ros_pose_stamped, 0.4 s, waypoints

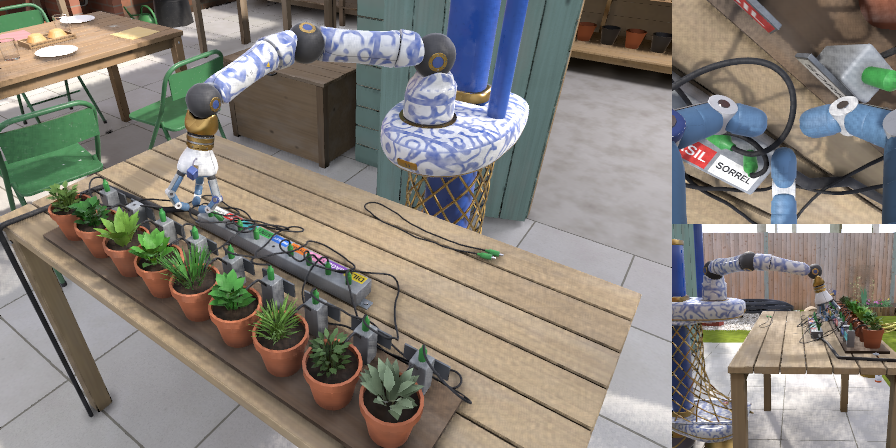R 698 -253 89, 31 0 -95, 21 -98 7, 26, tips 0 -21 133, 18 10 132, -18 10 132. Base. Camera 1261 596 736, -64 -50 -58, -60 80 -1
pose: {position: {x: 0.6983, y: -0.2525, z: 0.0888}, orientation: {x: 0.981, y: 0.108, z: 0.158, w: 0.019}}
gripper: {position: 0.0255}
thumb: {thumb_x: 0.0000, thumb_y: -0.0211, thumb_z: 0.1328}
index: {index_x: 0.0176, index_y: 0.0101, index_z: 0.1323}
middle: {middle_x: -0.0181, middle_y: 0.0103, middle_z: 0.1322}
base: {forward: 0.0000, left: 0.0000, turn_left: 0.000}

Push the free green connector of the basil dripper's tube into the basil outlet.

pose: {position: {x: 0.6982, y: -0.2526, z: 0.0889}, orientation: {x: 0.981, y: 0.106, z: 0.158, w: 0.019}}
gripper: {position: 0.0155}
thumb: {thumb_x: 0.0000, thumb_y: -0.0161, thumb_z: 0.1328}
index: {index_x: 0.0136, index_y: 0.0080, index_z: 0.1328}
middle: {middle_x: -0.0140, middle_y: 0.0083, middle_z: 0.1327}
base: {forward: 0.0001, left: 0.0000, turn_left: 0.000}
